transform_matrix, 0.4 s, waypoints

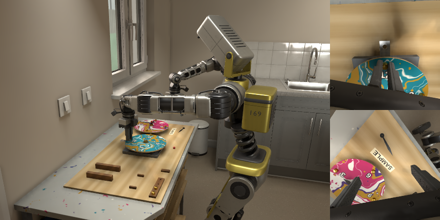R 458 -243 139, 0 0 -100, -96 28 0, 110. L 570 82 65, 0 0 -100, -3 -100 0, 12. Base. Camera -228 1180 651, 45 -84 -30, -88 -47 1
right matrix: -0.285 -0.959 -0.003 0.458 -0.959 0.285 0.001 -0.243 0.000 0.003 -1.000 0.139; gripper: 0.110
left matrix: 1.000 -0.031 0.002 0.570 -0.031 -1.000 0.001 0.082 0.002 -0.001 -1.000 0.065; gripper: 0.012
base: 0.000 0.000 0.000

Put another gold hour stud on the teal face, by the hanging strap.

right matrix: -0.285 -0.959 -0.003 0.458 -0.959 0.285 0.001 -0.243 0.000 0.003 -1.000 0.140
left matrix: 1.000 -0.031 0.003 0.570 -0.031 -1.000 0.001 0.082 0.003 -0.001 -1.000 0.064; gripper: 0.024
